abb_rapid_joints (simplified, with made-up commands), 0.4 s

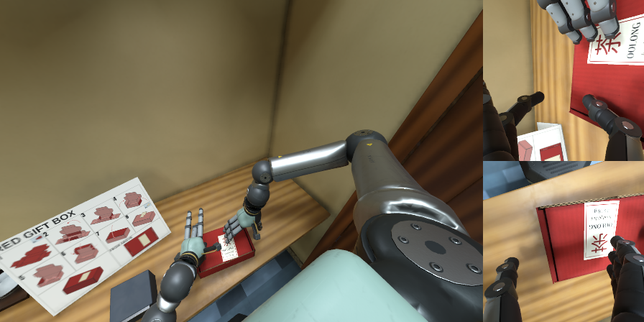R joints 76 60 -103 122 -60 -15 69, 401 -222 881, 5 19 -98, 22 95 20, 126, tips 0 -75 145, 23 73 147, 0 72 147, -23 73 147. L joints 14 25 -69 118 21 -58 37, 456 -67 905, 65 -42 -63, -65 13 -75, 55, tips 0 37 145, 23 -102 129, 0 -35 147, -23 -101 131. Torso joints 815. Base. Camera 125 -45 1550, 64 -39 -66, -52 -86 0
T_ROB_R: MoveAbsJ [76.4,60.0,-103.2,121.6,-60.2,-15.2,69.2], v10, fine, tool0;
T_ROB_R: g_MoveTo 126.1;
T_ROB_R: Set_thumb [0.0,-75.3,145.2];
T_ROB_R: Set_index [23.0,73.0,146.7];
T_ROB_R: Set_middle [0.0,72.5,146.9];
T_ROB_R: Set_ring [-23.0,72.6,146.9];
T_ROB_L: MoveAbsJ [14.2,25.2,-68.5,118.2,20.7,-58.5,36.7], v10, fine, tool0;
T_ROB_L: g_MoveTo 54.7;
T_ROB_L: Set_thumb [0.0,37.0,145.3];
T_ROB_L: Set_index [23.0,-102.4,129.5];
T_ROB_L: Set_middle [0.0,-35.4,146.8];
T_ROB_L: Set_ring [-23.0,-101.1,130.6];
Set_torso [814.7];
Set_base [0.0,0.0,0.0];

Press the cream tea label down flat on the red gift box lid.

T_ROB_R: MoveAbsJ [73.7,59.3,-103.9,119.5,-57.5,-16.9,67.4], v60, fine, tool0;
T_ROB_R: Set_thumb [0.0,-74.5,145.2];
T_ROB_R: Set_index [23.0,73.4,146.6];
T_ROB_R: Set_middle [0.0,72.8,146.8];
T_ROB_R: Set_ring [-23.0,72.9,146.7];
T_ROB_L: MoveAbsJ [14.3,25.2,-68.6,118.2,20.8,-58.5,36.6], v10, fine, tool0;
T_ROB_L: g_MoveTo 55.0;
T_ROB_L: Set_thumb [0.0,37.4,145.3];
T_ROB_L: Set_index [23.0,-102.3,129.5];
T_ROB_L: Set_middle [0.0,-35.1,146.8];
T_ROB_L: Set_ring [-23.0,-103.2,128.5];
